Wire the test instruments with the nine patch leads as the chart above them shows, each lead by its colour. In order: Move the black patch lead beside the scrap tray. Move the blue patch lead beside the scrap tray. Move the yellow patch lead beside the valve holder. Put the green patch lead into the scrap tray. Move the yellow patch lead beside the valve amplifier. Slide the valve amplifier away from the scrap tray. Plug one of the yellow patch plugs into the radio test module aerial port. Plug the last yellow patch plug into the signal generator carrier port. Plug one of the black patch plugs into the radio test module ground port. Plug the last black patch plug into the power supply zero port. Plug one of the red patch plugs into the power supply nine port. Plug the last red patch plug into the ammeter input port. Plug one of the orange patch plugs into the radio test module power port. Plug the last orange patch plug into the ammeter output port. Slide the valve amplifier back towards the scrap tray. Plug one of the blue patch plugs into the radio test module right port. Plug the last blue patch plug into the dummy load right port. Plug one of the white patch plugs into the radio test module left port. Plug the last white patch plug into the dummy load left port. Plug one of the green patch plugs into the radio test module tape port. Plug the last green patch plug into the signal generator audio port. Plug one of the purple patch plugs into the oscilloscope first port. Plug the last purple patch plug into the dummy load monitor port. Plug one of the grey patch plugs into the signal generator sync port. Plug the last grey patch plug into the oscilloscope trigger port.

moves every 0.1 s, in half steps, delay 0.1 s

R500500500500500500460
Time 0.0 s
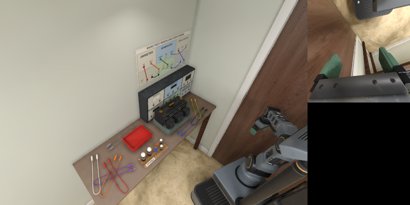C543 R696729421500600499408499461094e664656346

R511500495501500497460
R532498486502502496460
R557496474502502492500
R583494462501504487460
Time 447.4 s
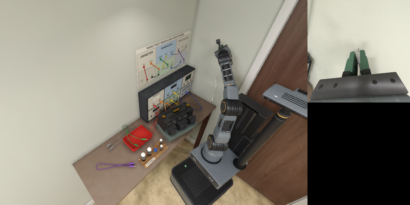C543 R633619536522498597568429483010e617656411

hold
hold
hold
hold
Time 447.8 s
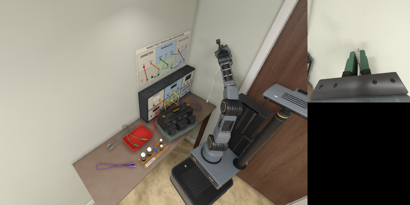C543 R633619536522498597568429483010e617656411

hold
hold
hold
hold
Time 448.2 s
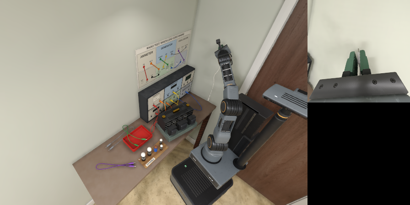C543 R633619536522498597568429483010e617656411

hold
hold
hold
hold
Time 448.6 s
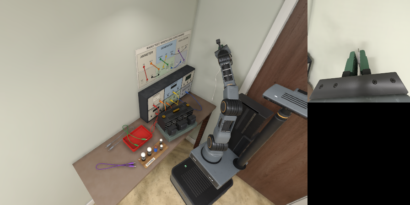C543 R633619536522498597568429483010e617656411

hold
hold
hold
hold
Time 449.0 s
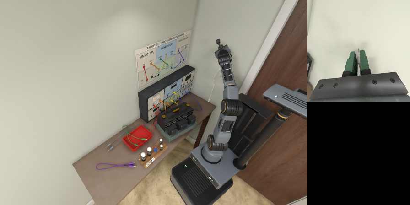C543 R633619536522498597568429483010e617656411

hold
hold
hold
hold
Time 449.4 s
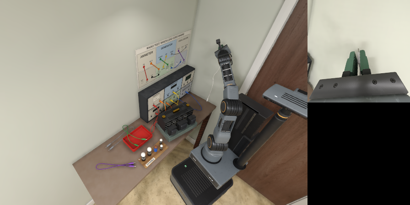C543 R633619536522498597568429483010e617656411

hold
hold
hold
hold
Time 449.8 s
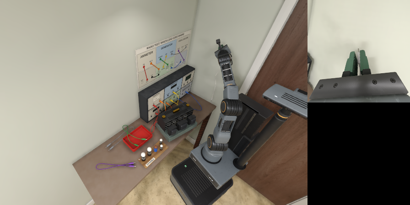C543 R633619536522498597568429483010e617656411

hold
hold
hold
R499502498498498501500
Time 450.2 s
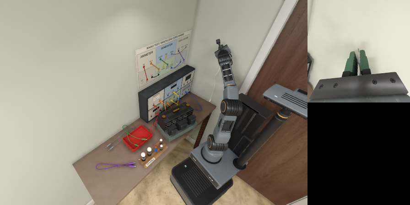C543 R633619536522498597568429483010e617656411

R494520494493496507500
R490544492487492513500
R485582491478488522500
R482616490467482526500
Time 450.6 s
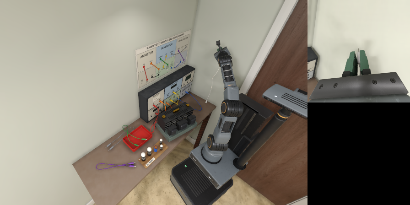C543 R631628535516509598575435493010e617655407

R472634483460478531500
R461638473460476534500
R448636460462474537500
R438628453462472537500
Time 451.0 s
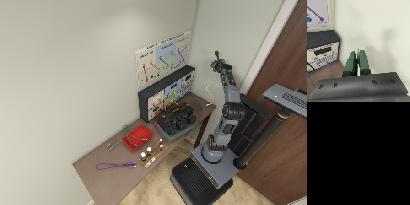C543 R624653531498534594586453518010e617655402

R433626449465472538500
R434626450466472539500
R436630454466474539500
R438628460468476538500
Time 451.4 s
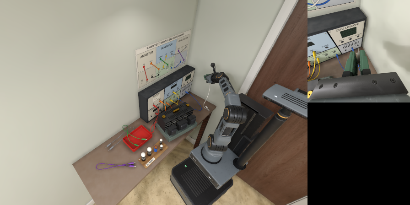C543 R611680520469551580589485543010e616655396

R430628477469480537500
R422622494470482539500
R415618508469482537500
R412614512468484535500
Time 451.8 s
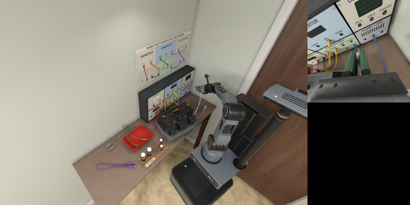C543 R593709516441554560579524556010e617655406

R403606516468482535500
R395598519468480535500
R396594516474482534500
R401598510479486530500
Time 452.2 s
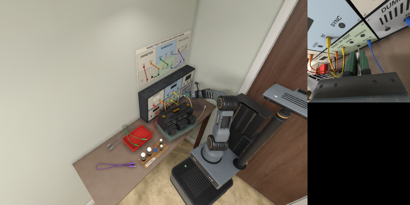C543 R575728519424549542565551557010e616658422

R423590503493494519500
R446578497506502506500
R472550497515506497500
R489524502516506492500
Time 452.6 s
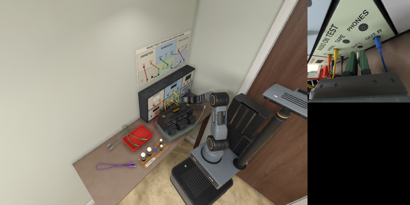C543 R560746520418541540558558558010e610666439

R501508504512504492500
hold
R500500500
hold
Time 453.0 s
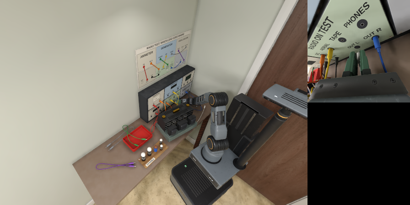C543 R560747520420542544561553560010e610666439

R499500498500498500500
R494500499496496498500
R493498500494494494500
R491498504
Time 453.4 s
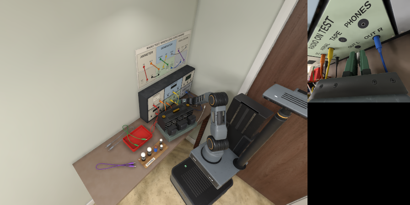C543 R559747520420544541560553560010e610666439

R492500506499498498500
R493500507
R493498507
R494498506
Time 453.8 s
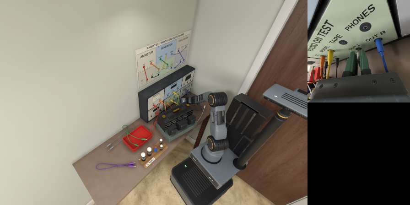C543 R558747521420545540560553560010e609667440

hold
hold
R494498506
R489498512
R486498514
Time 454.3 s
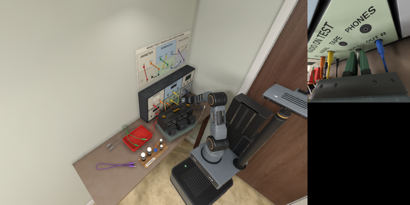C543 R557747522420545540560553560010e609667441

R484498515
R482498519
R480498520
R483498518
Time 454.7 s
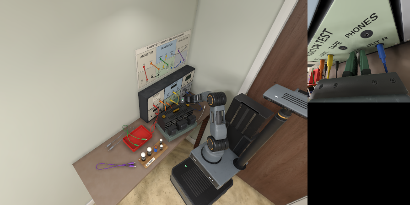C543 R556747523420546539560553560010e608668442

hold
hold
hold
R493498507
R498498501504502502514
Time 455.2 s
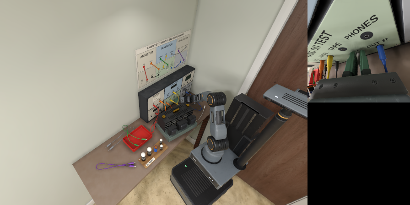C543 R555747524420547538560553560010e608668442

R499498498
hold
hold
hold
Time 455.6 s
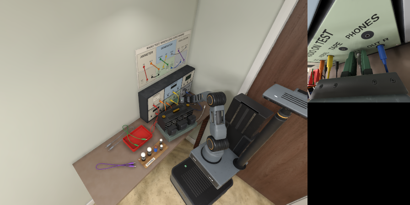C543 R555747523420545540560553560023e608668441

hold
R503500501
hold
R504498499500500500517
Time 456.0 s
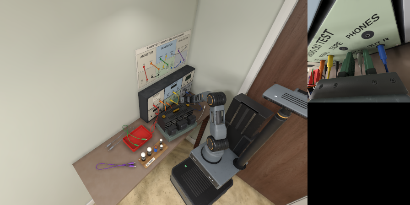C543 R556747523420545540560553560024e608668441

R516490492
R531482482
R545480466
R553484453
